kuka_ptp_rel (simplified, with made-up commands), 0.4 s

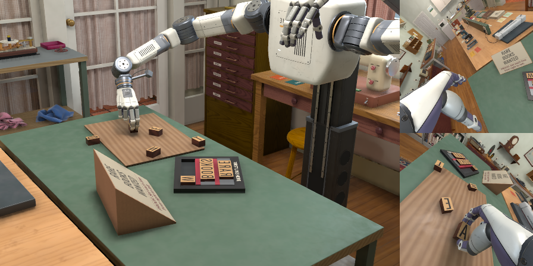R joints 48 69 -67 72 121 -61 -85, 502 -438 42, 0 0 -100, 33 94 0, 40, tips 15 18 124, 24 73 125, 7 73 126, -10 40 63, -21 39 58. L joints 115 70 -72 108 88 -98 37, 478 346 500, 0 0 -100, -100 0 0, 96, tips 15 12 123, 21 -106 124, 4 -106 125, -13 -107 122, -28 -104 102. Torso joints 798. Base. Camera 1408 1172 744, -56 -74 -37, -80 60 1

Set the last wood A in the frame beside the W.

R: PTP_REL {A1 1.42, A2 1.13, A3 -0.10, A4 1.45, A5 -0.13, A6 -0.96, A7 1.43}
R: GRIP(25.4)
R: SET_ring({ring_x 0.0, ring_y -0.1, ring_z -2.2})
R: SET_little({little_x -0.3, little_y 0.1, little_z -1.3})
L: PTP_REL {A1 -0.17, A2 0.01, A3 -0.09, A4 0.14, A5 -0.11, A6 0.18, A7 0.10}
SET_torso({t1 1.5})
